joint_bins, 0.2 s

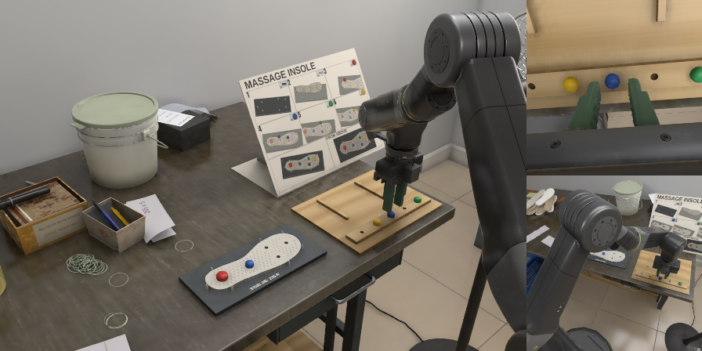R joints 12 59 62 0 60 -29, 662 -191 801, 0 0 -100, 30 -95 0, 29. Torso joints 405. Base. Camera -170 473 1473, 80 -33 -51, -38 -93 0

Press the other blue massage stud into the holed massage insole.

127 128 128 128 128 129 68 128 128 128 128
